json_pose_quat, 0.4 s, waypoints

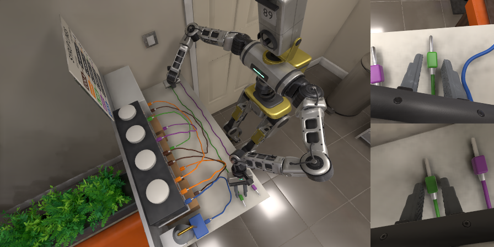R 422 -478 873, -2 -50 -87, -100 4 0, 27. L 445 381 878, 23 60 -77, 93 -36 0, 30. Base. Camera 660 432 1821, -16 -50 -85, -88 47 -12
{"right": {"position": [0.422, -0.478, 0.873], "rotation": [0.186, 0.668, -0.698, 0.179], "gripper": 0.027}, "left": {"position": [0.445, 0.381, 0.878], "rotation": [0.194, -0.774, -0.533, -0.282], "gripper": 0.030}, "base": [0.000, 0.000, 0.000]}

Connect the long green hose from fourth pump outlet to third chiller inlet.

{"right": {"position": [0.423, -0.480, 0.867], "rotation": [0.185, 0.668, -0.698, 0.180]}, "left": {"position": [0.446, 0.385, 0.869], "rotation": [0.193, -0.775, -0.532, -0.282]}, "base": [0.000, 0.000, -0.001]}
